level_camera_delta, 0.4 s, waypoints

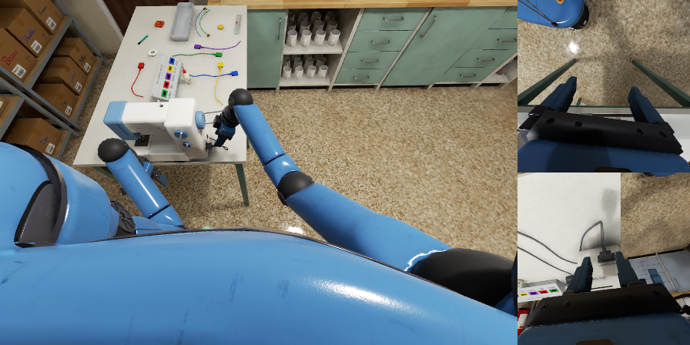R -159 672 455, -47 88 -1, 2 0 -100, 43. L -415 726 296, 0 100 0, -99 0 14, 94. Camera 1598, 0 91 41, 100 0 0

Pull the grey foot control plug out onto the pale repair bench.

R461541498500500500500 L500500500
